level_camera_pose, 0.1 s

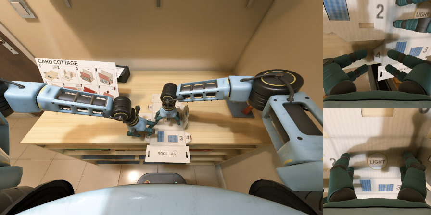R 33 541 304, 0 100 0, 100 0 -2, 112, tips 19 -66 131, 19 66 131, -19 66 131, -19 -66 131. L -85 526 222, 26 97 0, 97 -26 -1, 36, tips 19 26 110, 19 -26 110, -19 -26 110, -19 26 110. Base. Head 0 54. Camera 555, 0 81 59, 100 0 0
R508635326500600500600500498112t500500500i500500500m500500500r500500500 L479631305526597500597474499036t500500500i500500500m500500500r500500500 B500500500 E500500

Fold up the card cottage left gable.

R508639326500600500600500498100t500503502i500492503m500489503r500508503 L467633317526597500597474499035t500500499i500501499m500500499
